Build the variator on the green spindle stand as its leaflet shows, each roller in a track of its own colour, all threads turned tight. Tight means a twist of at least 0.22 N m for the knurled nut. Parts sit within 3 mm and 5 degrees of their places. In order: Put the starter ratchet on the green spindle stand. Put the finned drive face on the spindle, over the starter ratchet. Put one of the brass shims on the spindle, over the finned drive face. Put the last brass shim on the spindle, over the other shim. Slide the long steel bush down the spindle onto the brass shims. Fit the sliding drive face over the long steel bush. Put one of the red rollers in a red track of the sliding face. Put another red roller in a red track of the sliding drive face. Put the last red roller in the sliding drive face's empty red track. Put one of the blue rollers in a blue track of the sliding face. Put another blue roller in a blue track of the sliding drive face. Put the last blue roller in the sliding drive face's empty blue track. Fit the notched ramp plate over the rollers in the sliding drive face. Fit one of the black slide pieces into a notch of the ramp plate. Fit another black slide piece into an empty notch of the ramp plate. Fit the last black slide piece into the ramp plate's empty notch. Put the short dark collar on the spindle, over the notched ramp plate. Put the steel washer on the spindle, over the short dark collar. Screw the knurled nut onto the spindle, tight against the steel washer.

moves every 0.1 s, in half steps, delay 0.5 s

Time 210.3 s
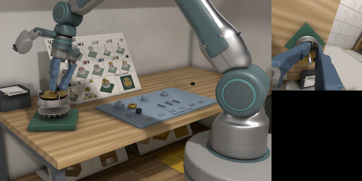C517 R431584519479597485422474442019e522481489

hold
R503498501502500499500
R503500503503498497500
R503500503503498497500
hold
R504502500
R504506499
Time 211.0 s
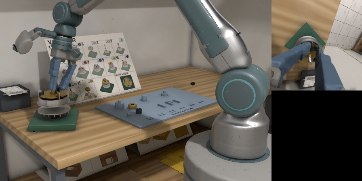C517 R431584519480597484423474442019e522482489

hold
hold
hold
hold
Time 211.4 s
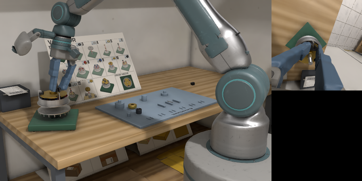C517 R431584520482597486423477441019e521482489

hold
R505498502
hold
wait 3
R504504499
